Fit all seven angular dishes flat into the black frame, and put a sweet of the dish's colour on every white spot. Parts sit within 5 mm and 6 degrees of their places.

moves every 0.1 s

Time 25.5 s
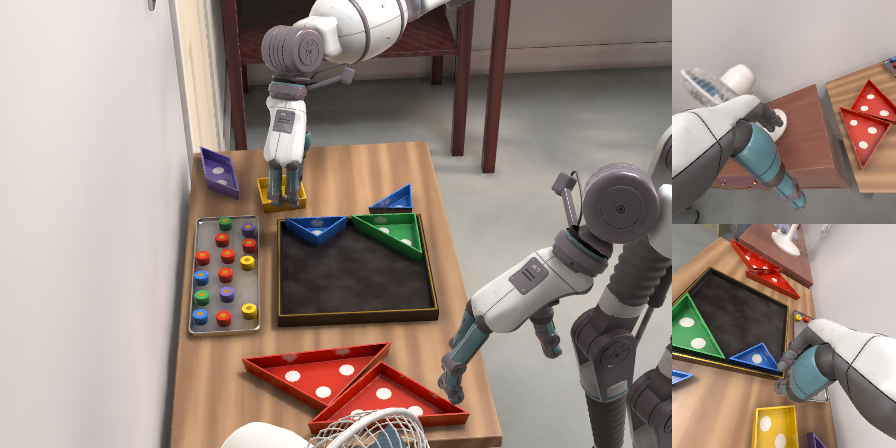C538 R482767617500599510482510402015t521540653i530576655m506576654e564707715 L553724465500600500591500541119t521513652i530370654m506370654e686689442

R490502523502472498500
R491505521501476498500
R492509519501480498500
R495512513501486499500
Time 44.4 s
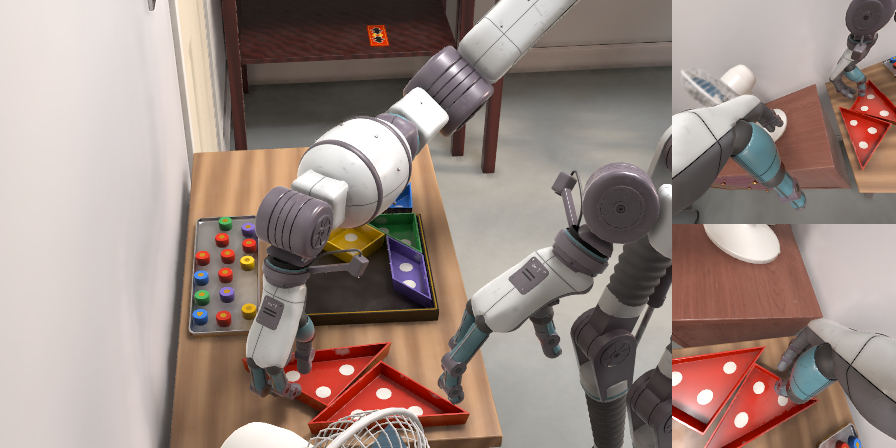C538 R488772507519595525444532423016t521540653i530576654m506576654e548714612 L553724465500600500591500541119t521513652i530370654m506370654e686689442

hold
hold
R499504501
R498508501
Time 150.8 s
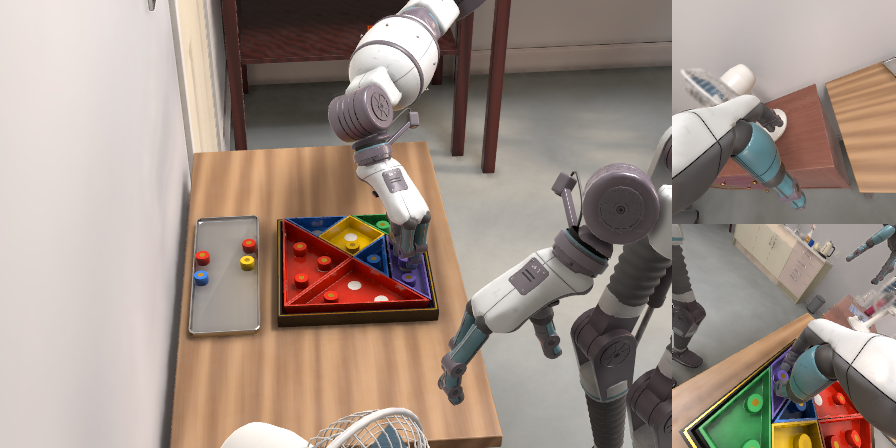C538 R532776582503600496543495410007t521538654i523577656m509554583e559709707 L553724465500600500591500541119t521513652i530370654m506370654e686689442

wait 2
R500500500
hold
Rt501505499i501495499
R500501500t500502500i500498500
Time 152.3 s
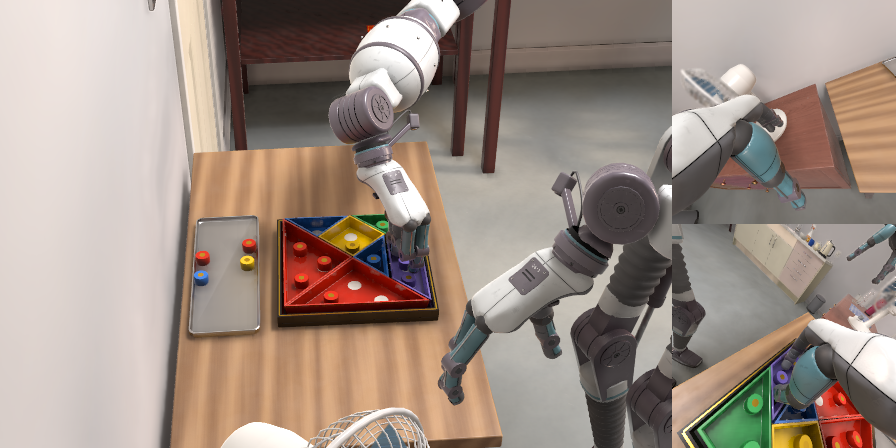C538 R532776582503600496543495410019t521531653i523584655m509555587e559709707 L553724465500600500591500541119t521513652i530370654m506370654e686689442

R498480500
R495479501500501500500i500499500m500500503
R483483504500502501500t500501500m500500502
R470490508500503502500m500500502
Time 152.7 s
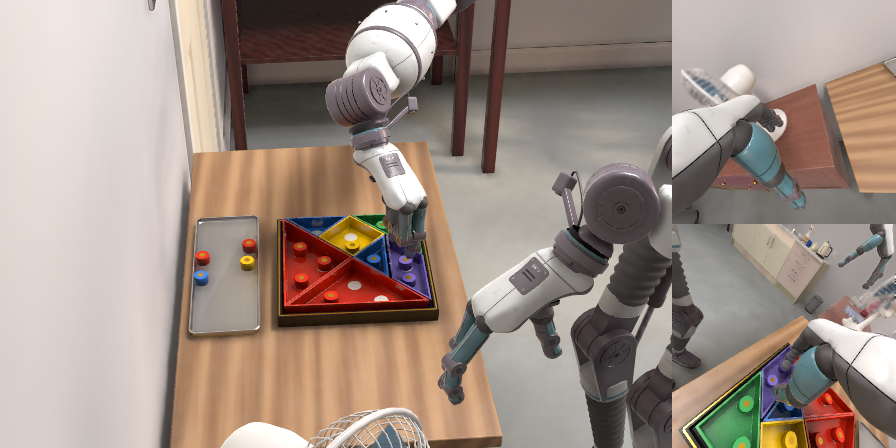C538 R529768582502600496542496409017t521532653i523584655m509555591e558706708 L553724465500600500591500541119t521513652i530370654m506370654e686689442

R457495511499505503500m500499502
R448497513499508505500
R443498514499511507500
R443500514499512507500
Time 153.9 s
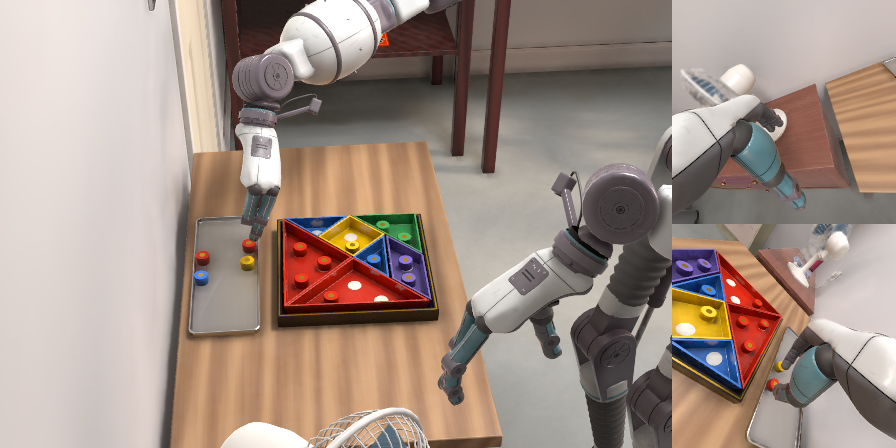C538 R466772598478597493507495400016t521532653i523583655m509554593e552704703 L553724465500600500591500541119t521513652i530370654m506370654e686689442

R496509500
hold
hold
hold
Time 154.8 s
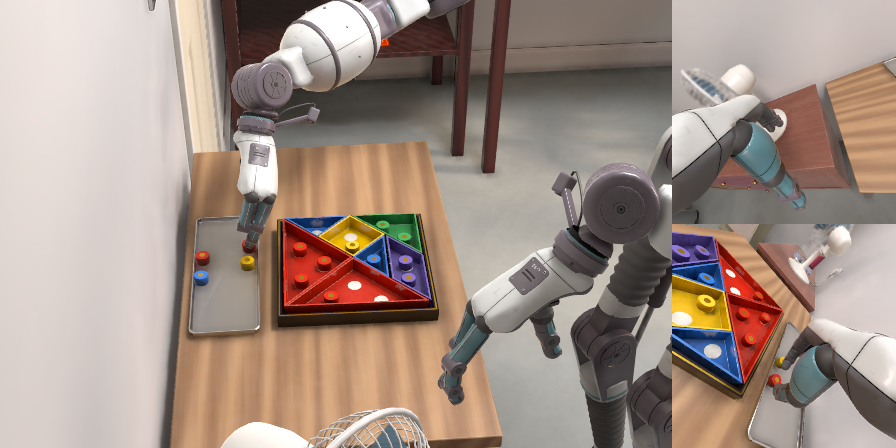C538 R465775598477597493506495400014t521533653i523582655m509554592e553706702 L553724465500600500591500541119t521513652i530370654m506370654e686689442

R500512500t500501500i500498500m500500501
R500511500t500503499i500497499m500500498
R500509500t500499500i500500499m500500501
Rt500500501i500502500m500500501
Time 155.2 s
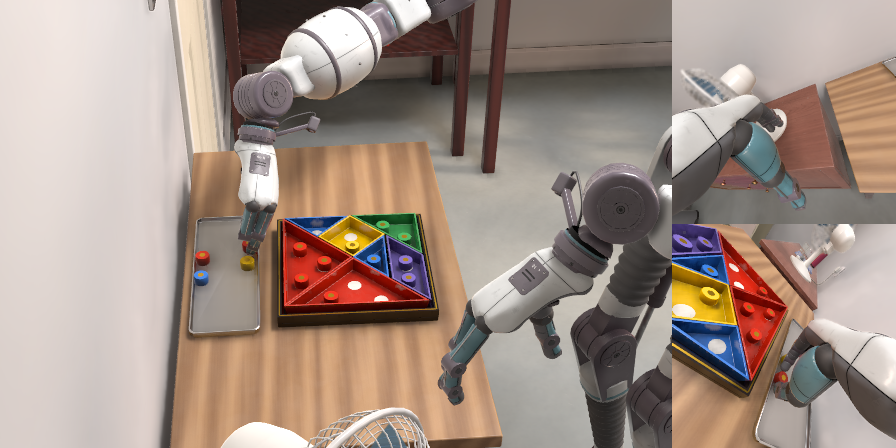C538 R464780598477597493506495400010t522536652i523579654m508554592e553707701 L553724465500600500591500541119t521513652i530370654m506370654e686689442

hold
R500500500
hold
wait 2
Rt500505500i500499501
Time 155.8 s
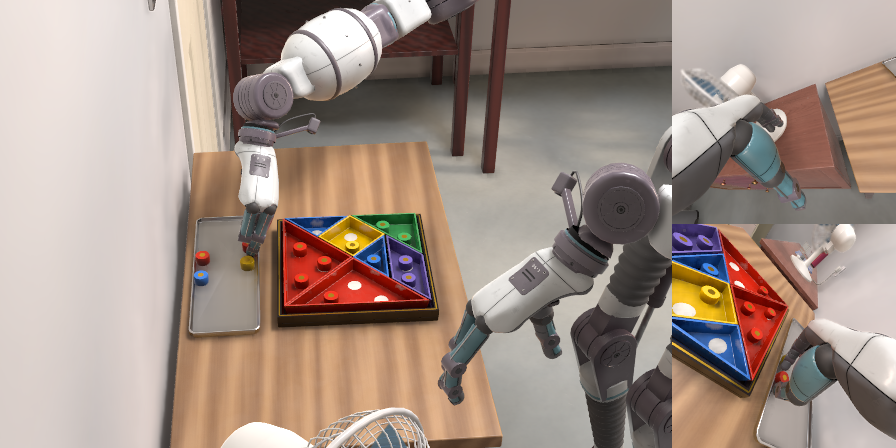C538 R465780598477597493506495400012t521535654i523581654m509554593e553708701 L553724465500600500591500541119t521513652i530370654m506370654e686689442

Rt500506500i500497501
Rt500506499i500496500
Rt500506500i501493500
Rt500503499i500495499m500500499
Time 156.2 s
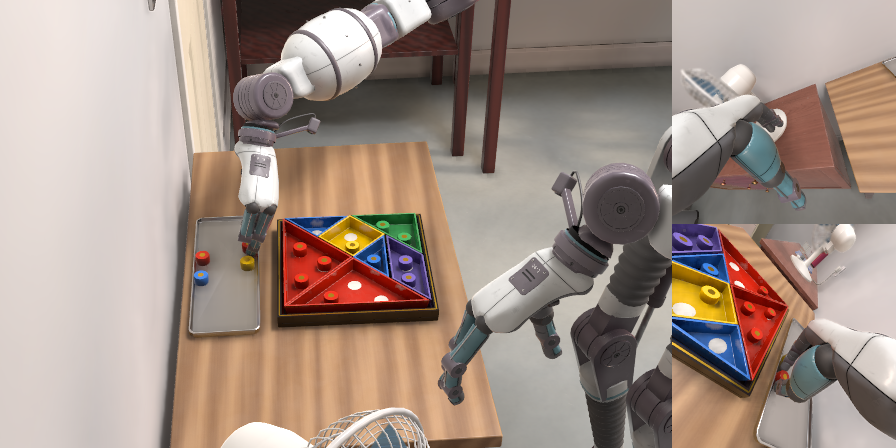C538 R465780598477597493506495400006t521540654i523579656m508554593e553708701 L553724465500600500591500541119t521513652i530370654m506370654e686689442

Rt501505498i501494498m500500496
R500496500
R500489500m500500496
R503482499t500505499m500500496
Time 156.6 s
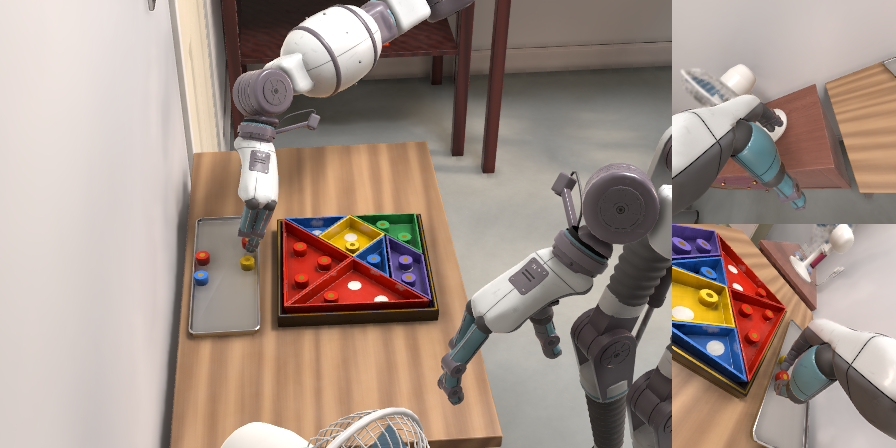C538 R465777598476597493506495400006t522539653i524578655m509554588e553707701 L553724465500600500591500541119t521513652i530370654m506370654e686689442

R508477495500498500500m500500496
R519478488500494500500t500506499m500500496
R532482480500489500500t501506499
R545491473500484499500
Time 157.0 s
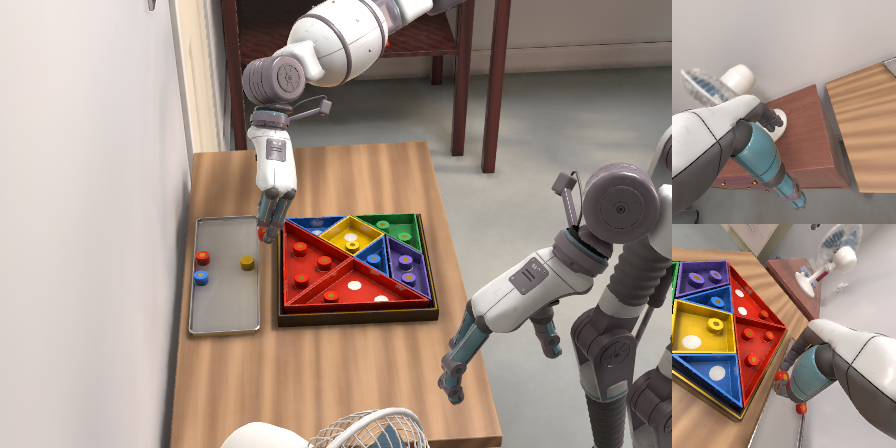C538 R475769591477597491518495402006t521539653i524578655m509554584e553704704 L553724465500600500591500541119t521513652i530370654m506370654e686689442

R549496468500479499500e498502494
R551499467500476499500
R550499468500475499500
R551500468500474499500
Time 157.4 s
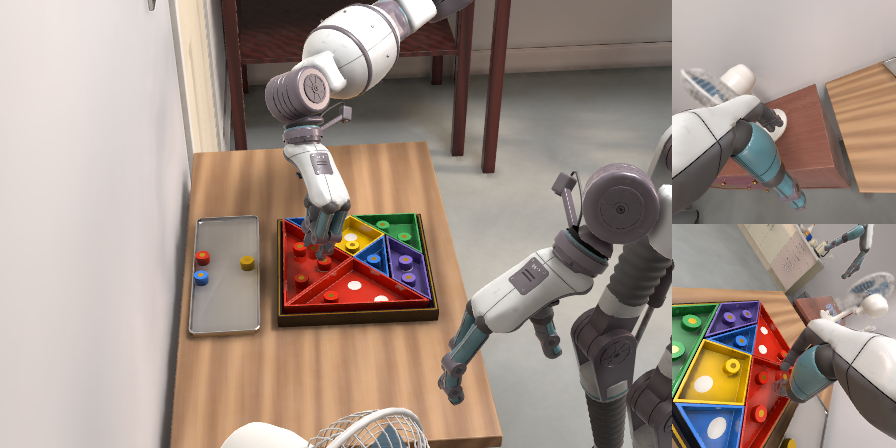C538 R496768578482597484549495413006t521540653i524578655m509554584e552706700 L553724465500600500591500541119t521513652i530370654m506370654e686689442

R551500466500475499500
R549501468500479499500
R545502470500483499500
R536503477500488499500
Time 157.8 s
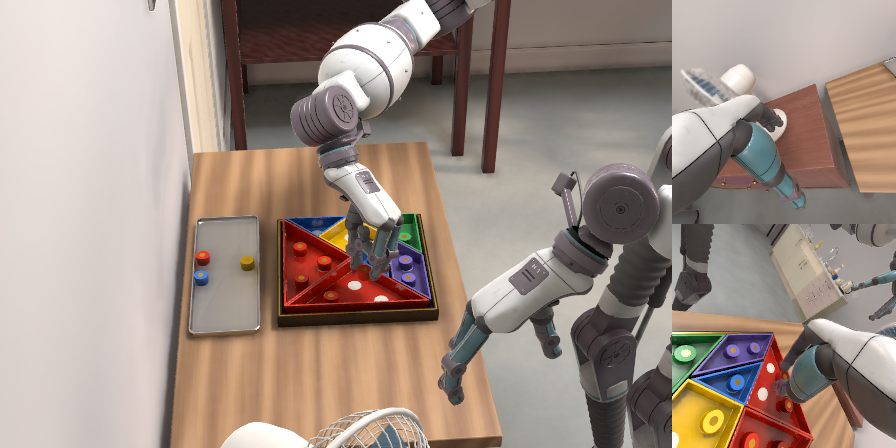C538 R517769565487597479572495431006t521540653i524578655m509554584e550710692 L553724465500600500591500541119t521513652i530370654m506370654e686689442

R525504484500493499500
R514504491
hold
hold
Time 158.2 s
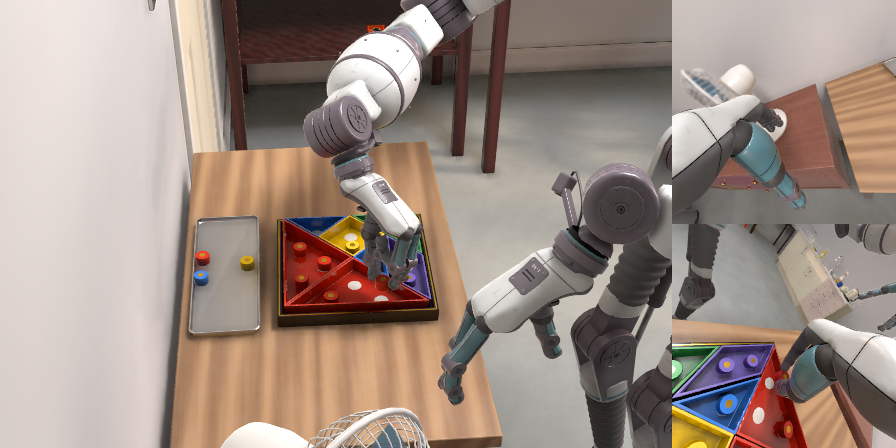C538 R522770561488597479575494434006t521540653i524578655m509554584e551713688 L553724465500600500591500541119t521513652i530370654m506370654e686689442

R499500500499500500500
R500500500
hold
R500502500
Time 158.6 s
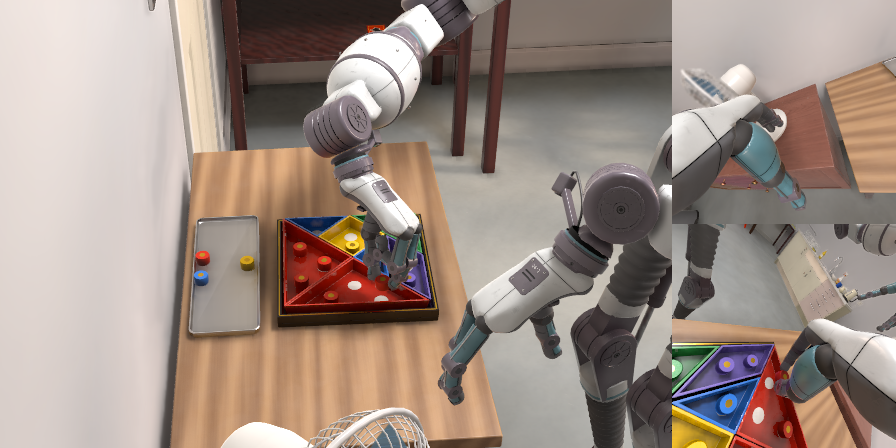C538 R522770561488597478575494434006t521540653i524578655m509554584e551713688 L553724465500600500591500541119t521513652i530370654m506370654e686689442

R500505501
R500510501
R499514501
R500516500
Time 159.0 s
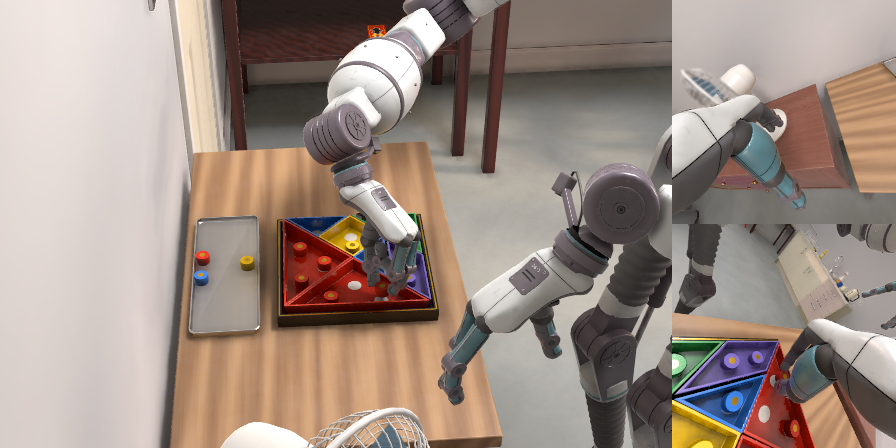C538 R522774562489597478575494434006t521540653i524578655m509554584e552714688 L553724465500600500591500541119t521513652i530370654m506370654e686689442

R501513500
R501508500
R500503500
hold
hold
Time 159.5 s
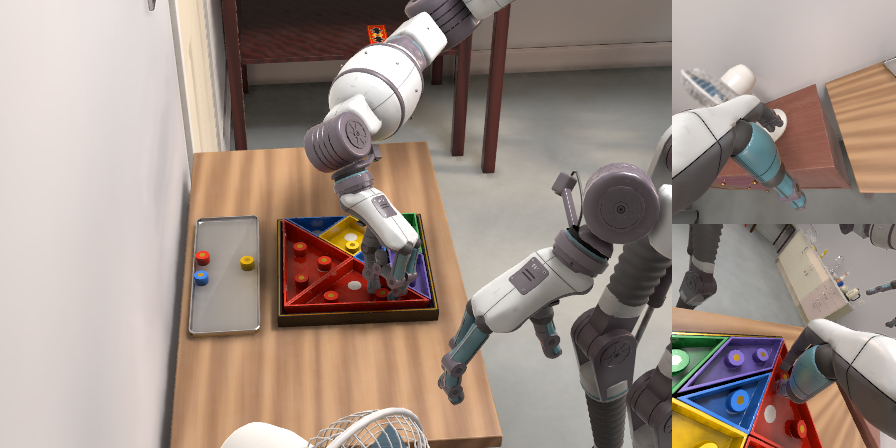C538 R522777562488597478575494434006t521540653i524578655m509554584e553715688 L553724465500600500591500541119t521513652i530370654m506370654e686689442

Rt501503499i500498499
R500501500t500501500i500499500
Rt500499500i500501500
R500501500501500500500t500499500
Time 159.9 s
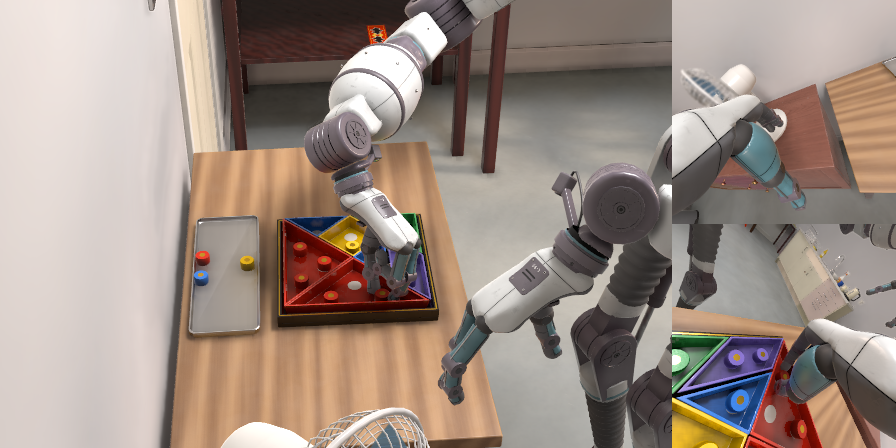C538 R522777562488597478575494434008t521539653i523580655m509554584e553715687 L553724465500600500591500541119t521513652i530370654m506370654e686689442

Rt500498500i500501500e496497500
R500500500i500501500
R499499501t500494500i499504500
R499497501t500493500
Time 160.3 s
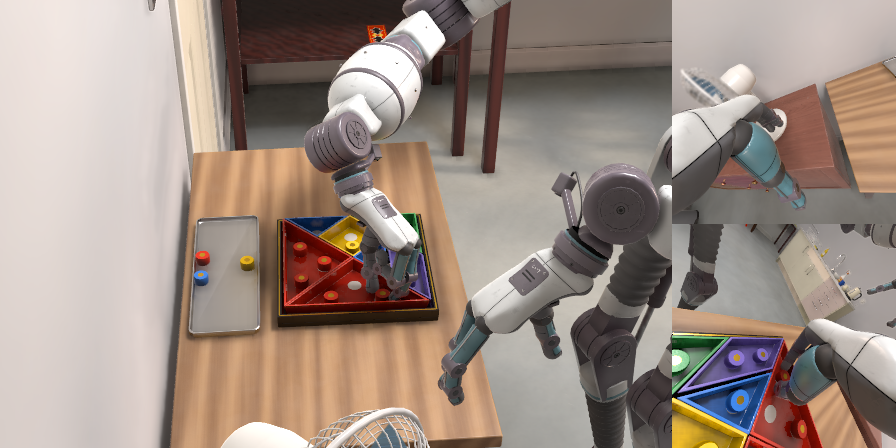C538 R522777562488597479575495434013t521535653i523583655m509554584e552714688 L553724465500600500591500541119t521513652i530370654m506370654e686689442

R499492500i500502500m500500502
R500486500t500499500m500499504
R499480500i500499500m500500506
R496478502m500500506
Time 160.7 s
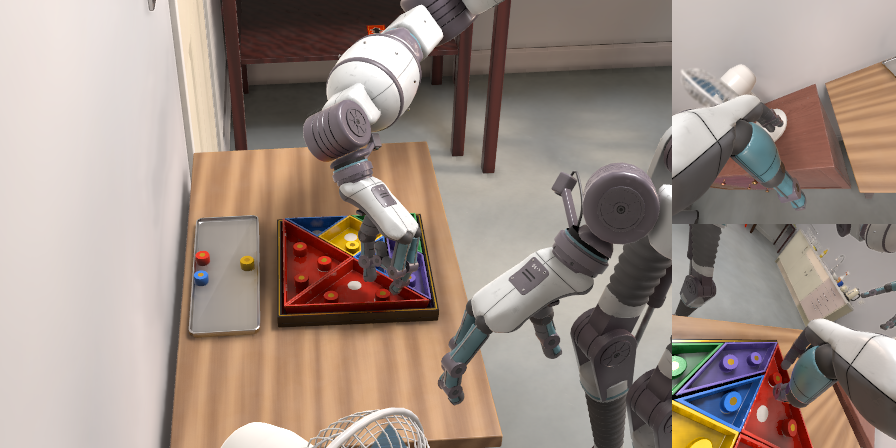C538 R521771562488597479575495434016t521532653i523583655m509554589e551713688 L553724465500600500591500541119t521513652i530370654m506370654e686689442

R486483506500503500500m500500503
R475490511500506499500m500500503
R463495515500511499500
R455496519500516499500
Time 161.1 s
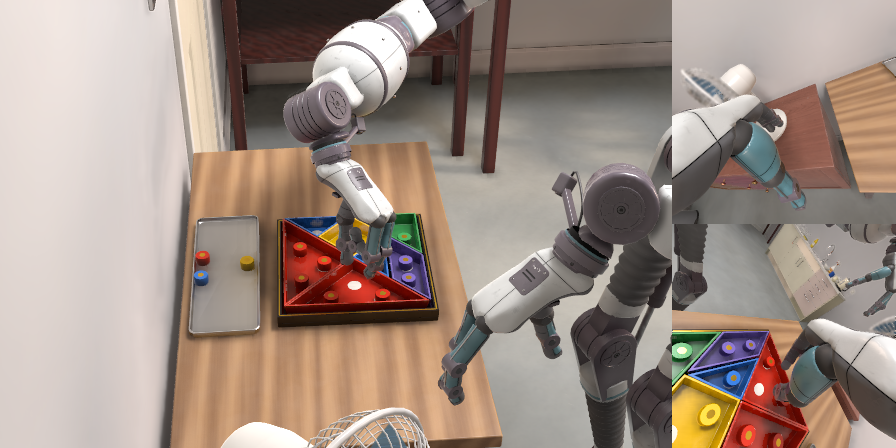C538 R509767567487597481566494425015t521533653i523583655m509554592e549710691 L553724465500600500591500541119t521513652i530370654m506370654e686689442

R452498520500520499500
R452499521500523499500
R452500520500524499500
R452501520501524499500
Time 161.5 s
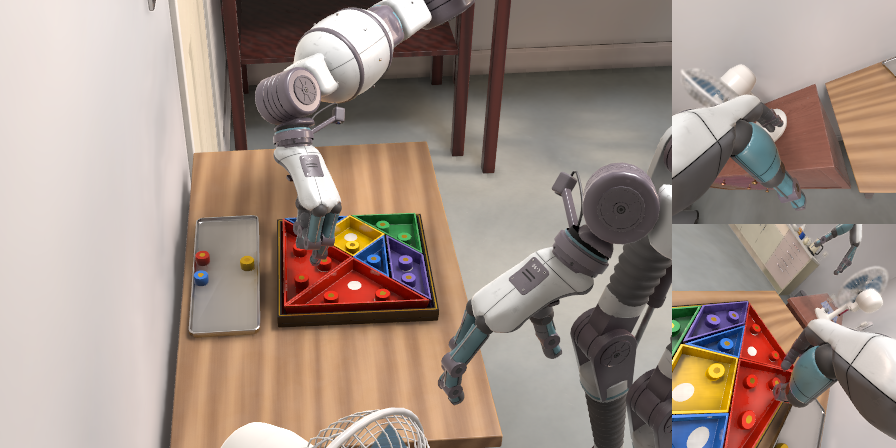C538 R489766576484598486538493408015t521533653i523583655m509554593e549707695 L553724465500600500591500541119t521513652i530370654m506370654e686689442

R451502520501523500500
R451505520501521500500
R457509518501517500500e496496498
R465513514501512500500
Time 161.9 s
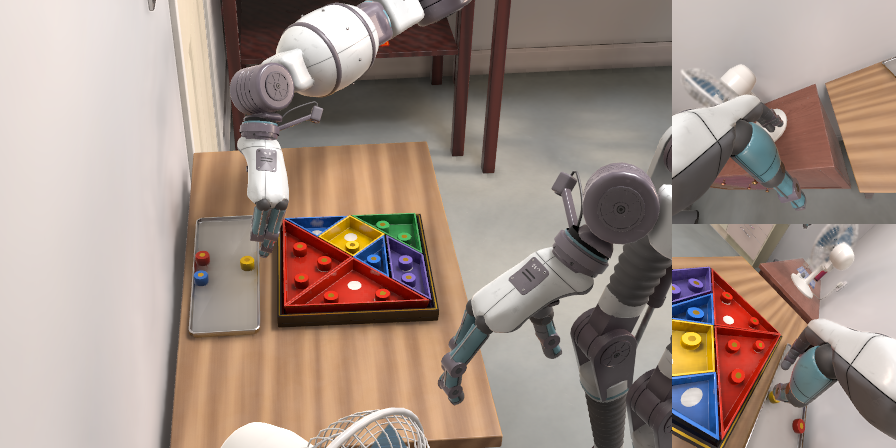C538 R470769584483598492512494401015t521533653i523583655m509554593e548706695 L553724465500600500591500541119t521513652i530370654m506370654e686689442

R477515509501508501500
R489515504
R497510501500502501500
hold
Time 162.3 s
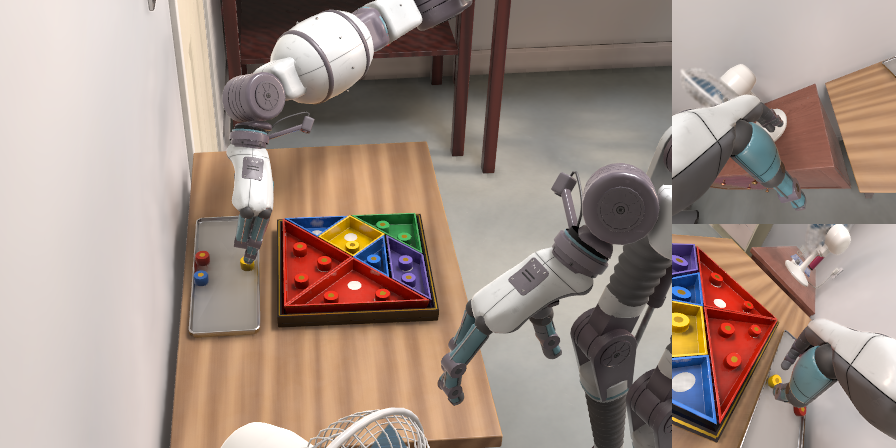C538 R465774586482598494506495400015t521533653i523583655m509554593e548707693 L553724465500600500591500541119t521513652i530370654m506370654e686689442

hold
hold
hold
hold
R500503499
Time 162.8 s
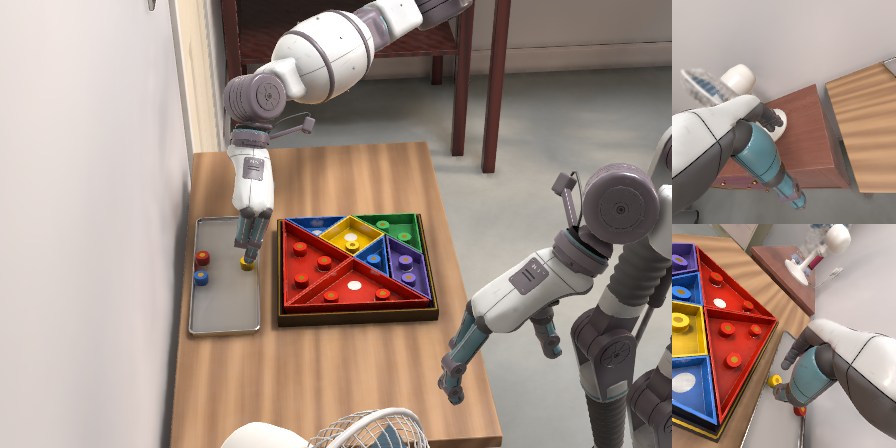C538 R465774586482598494506495400015t521533653i523583655m509554593e548707693 L553724465500600500591500541119t521513652i530370654m506370654e686689442

R500506499
R500511499
R499513499
R500512499
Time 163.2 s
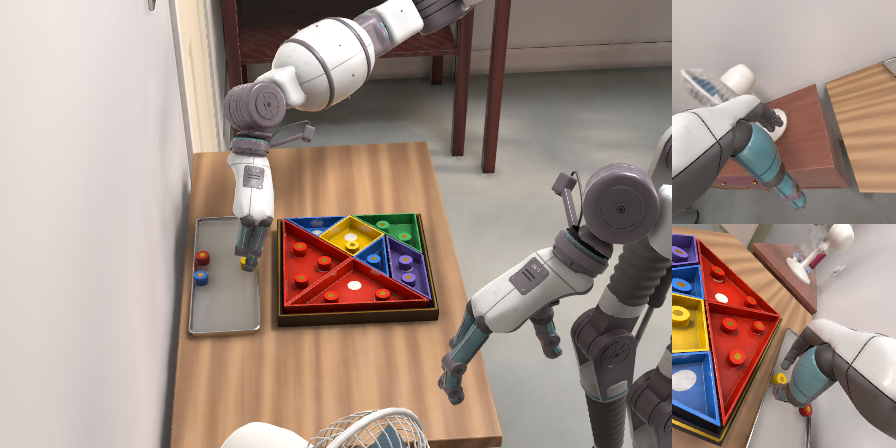C538 R465778585482598494506495400015t521533653i523583655m509554593e548709691 L553724465500600500591500541119t521513652i530370654m506370654e686689442

R500508500
R500504501
hold
R500500500500499500500
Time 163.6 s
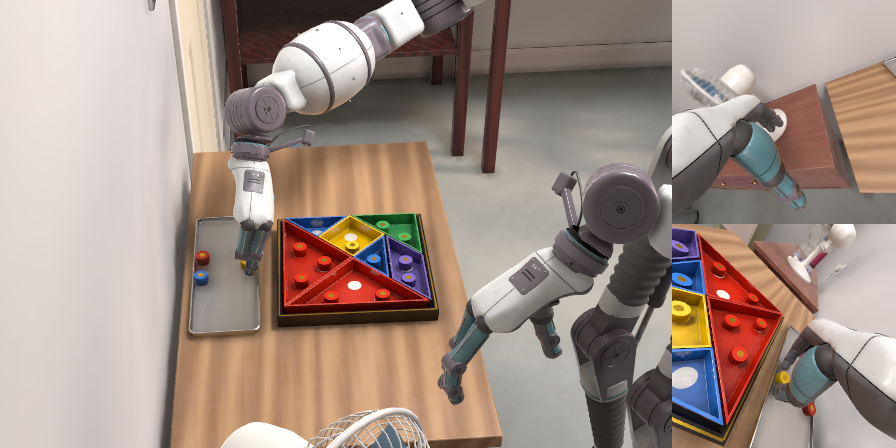C538 R465780586482598494506495400015t521533653i523583655m509554593e549709691 L553724465500600500591500541119t521513652i530370654m506370654e686689442

hold
hold
Rt500502500i500497500
Rt500505500i500494500
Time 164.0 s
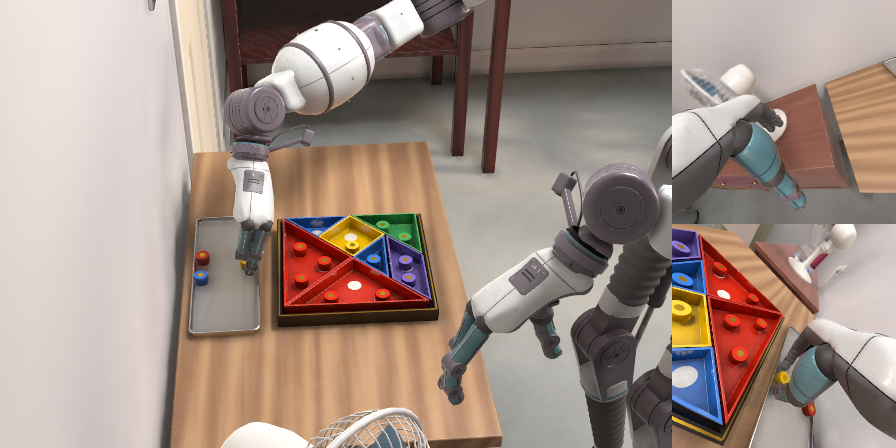C538 R465780586482598494507495400013t521534653i523581655m509554593e549709691 L553724465500600500591500541119t521513652i530370654m506370654e686689442

Rt500505500i500494500
Rt500505500i501494500
Rt500505500i501494500
Rt501503499i501496499m500500499
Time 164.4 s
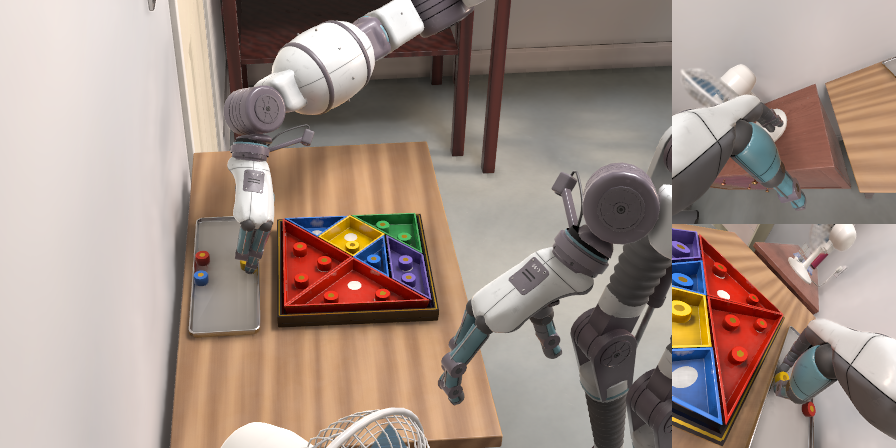C538 R465780585482598494507495400007t521537654i524576656m509554593e549709691 L553724465500600500591500541119t521513652i530370654m506370654e686689442

R500500500t501504498i501495498m500500497
R500495500m500499496
R501488500500501500500m500500496
R503480501500504501500m500500496
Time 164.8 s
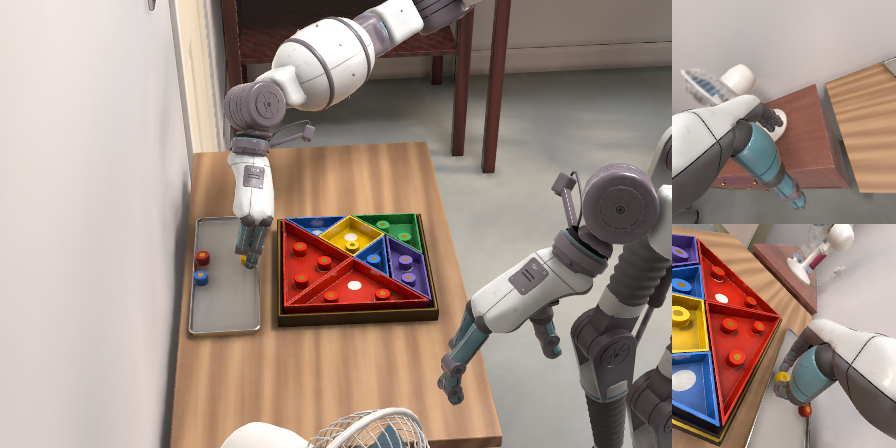C538 R465777585482598494505495400007t521537653i524576655m509554588e549709691 L553724465500600500591500541119t521513652i530370654m506370654e686689442

R508477504500507500500m500500496
R517480507500514500500m500500497
R525487509500522500500t500505499m500501497
R529493508500527500500e530514525
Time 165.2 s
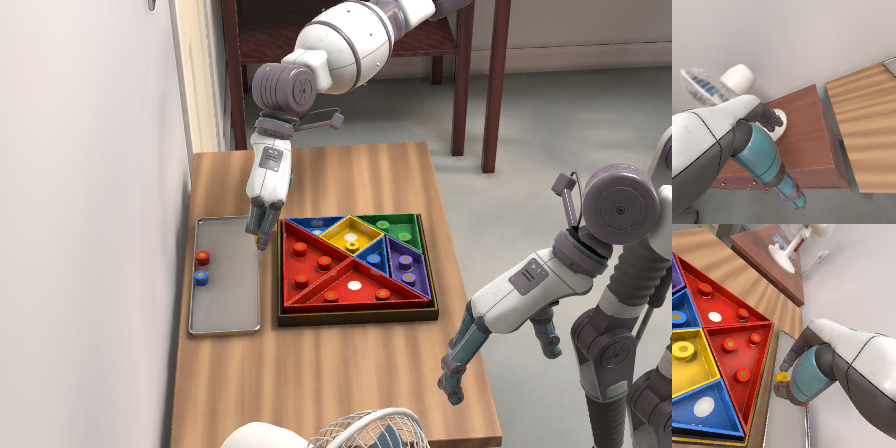C538 R473769589481598499481495402008t521537653i524576655m509554584e553706702 L553724465500600500591500541119t521513652i530370654m506370654e686689442

R529495508500530500500e535524516
R527498508500532500500e535527509
R524498507500532500500
R523500507500532500500
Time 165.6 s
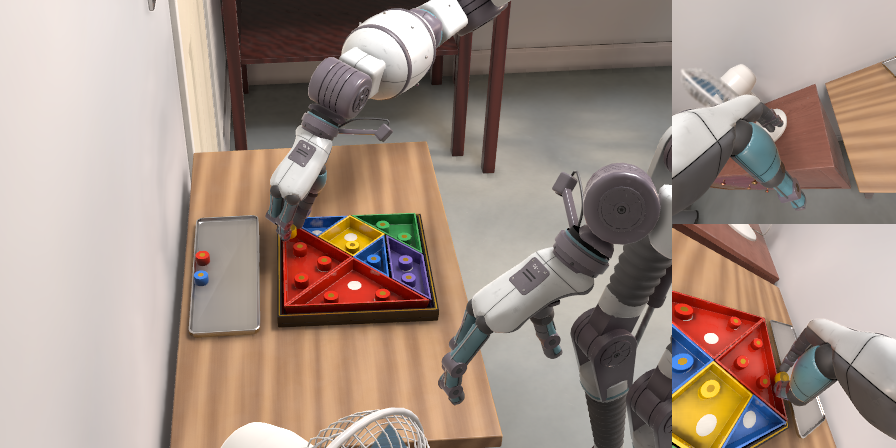C538 R484768592483598507440495420008t521537653i524576655m509555583e567716706 L553724465500600500591500541119t521513652i530370654m506370654e687689442

R523500508500533501500
R524501508501533501500
R525501508501532500500
R526501508501532500500
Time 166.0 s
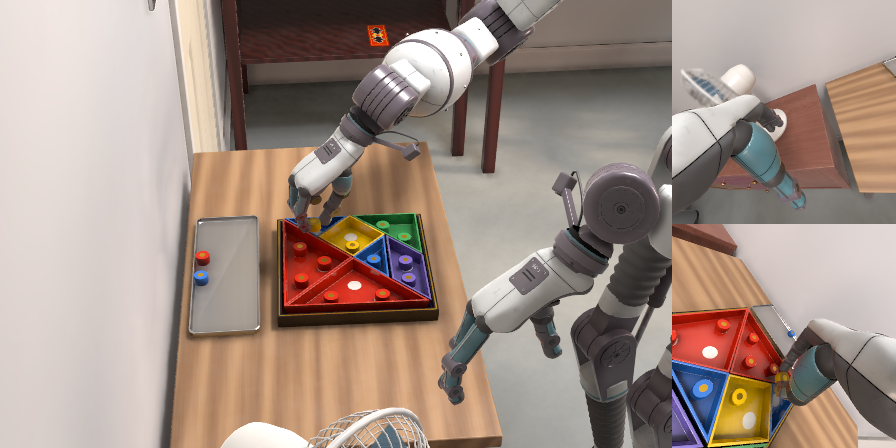C538 R494768596488598513410495456008t521537653i524576655m509555583e580729701 L553724465500600500591500541119t521513652i530370654m506370654e686689442

R527502509502531500500
R527503509502528500500
R526504508502523500500
R522505507502516499500t502505499i500496499
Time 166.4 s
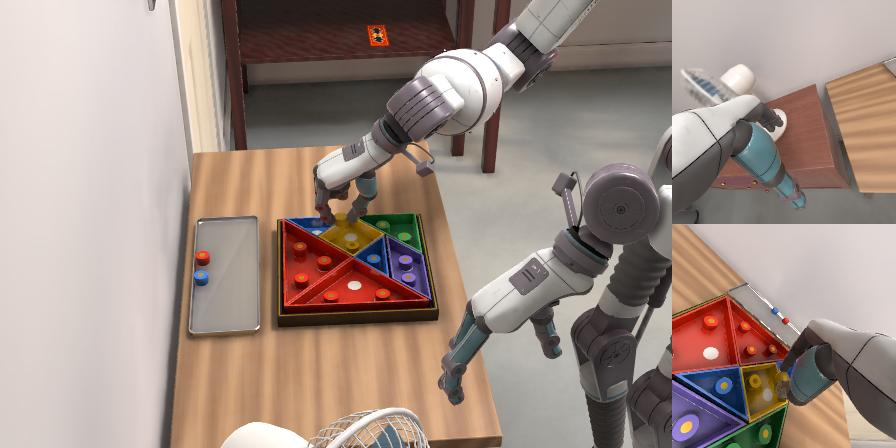C538 R505768600493598517401494492008t521537653i524576655m509555583e591740691 L553724465500600500591500541119t521513652i530370654m506370654e686689442

R516506505502510499500
R509505503
hold
hold
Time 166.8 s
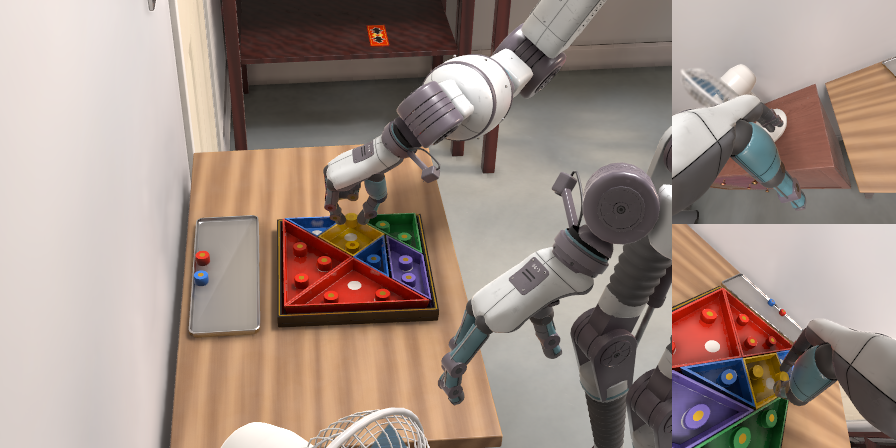C538 R508770601495598519400495498008t522537653i524576655m509555583e595742689 L553724465500600500591500541119t521513652i530370654m506370654e686689442

hold
hold
R500502499500501500500
R500505499500502500500
R500508499500503500500
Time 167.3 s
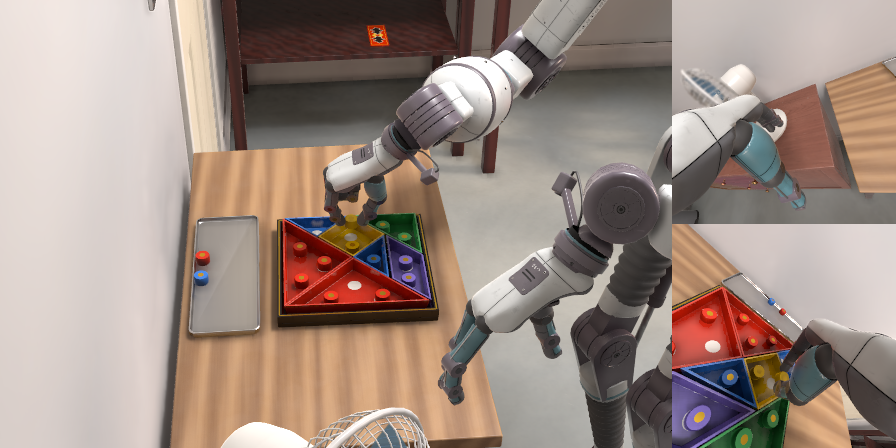C538 R508771601495598519400495499008t522537653i524576655m509555583e595742688 L553724465500600500591500541119t521513652i530370654m506370654e686689442

R500510499500504500500
R500511500e501501498
R500512500
R500510500
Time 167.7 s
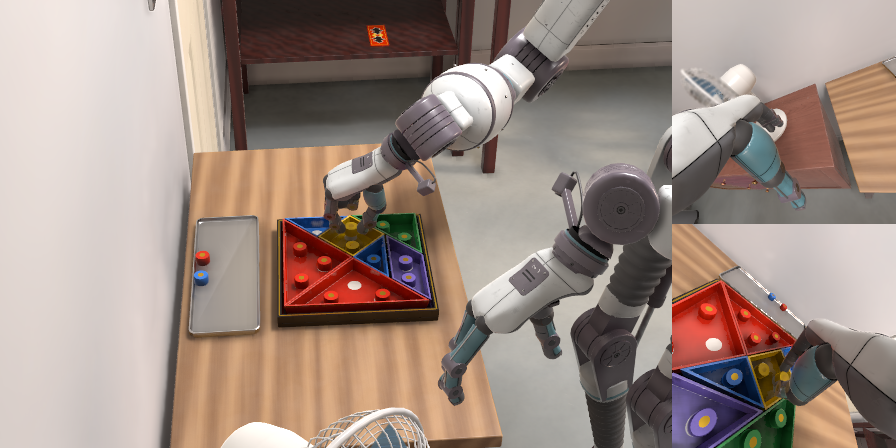C538 R508775601496598519400495503008t522537653i524576655m509555583e596743687 L553724465500600500591500541119t521513652i530370654m506370654e686689442

R500507500
R500503500
R500501500t500505499
hold
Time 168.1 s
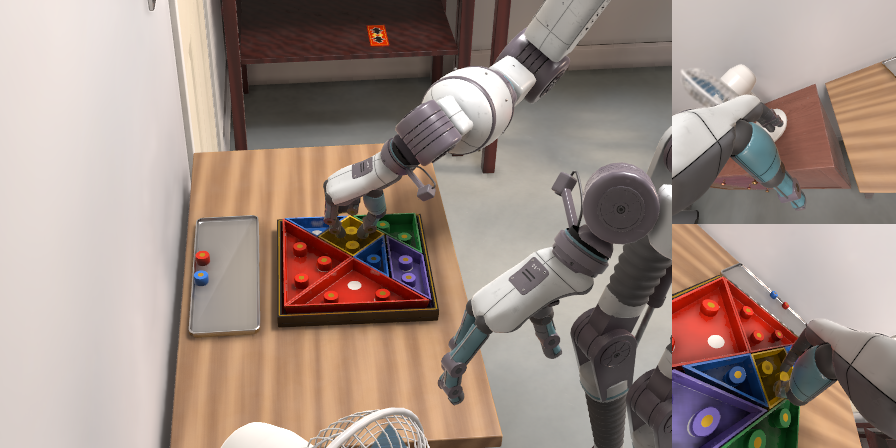C538 R508777601496598519400495503008t522537653i524576655m509555583e597743687 L553724465500600500591500541119t521513652i530370654m506370654e686689442

hold
R500501500t500502500i500498500
Rt501500500i500499500
Rt500499500i500500499
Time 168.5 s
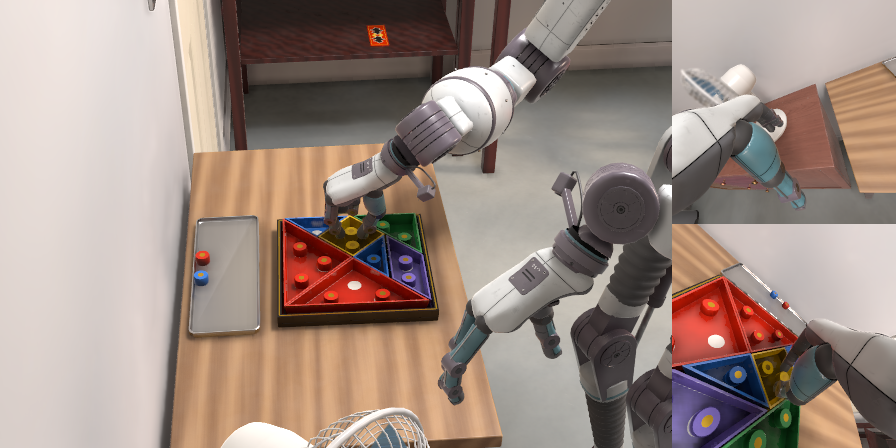C538 R508777601496598519400495503008t522537653i523577655m509555583e597743687 L553724465500600500591500541119t521513652i530370654m506370654e686689442

Ri500501500
Rt500499500
Rt500499500i500502500
R501499499t500497500i499503500
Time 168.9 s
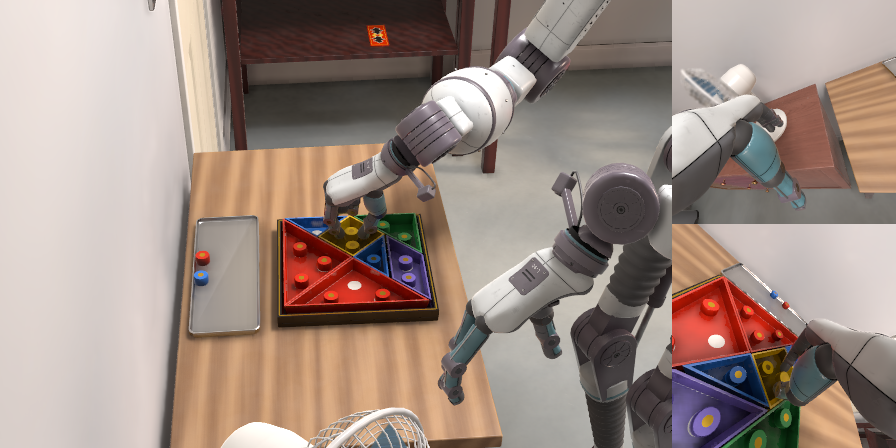C538 R508777601496598519400495503010t522536653i524578655m509555583e597743687 L553724465500600500591500541119t521513652i530370654m506370654e686689442

R501497498i499504500m500500502
R501491498m500500503
R500484499
R497479500m500500502
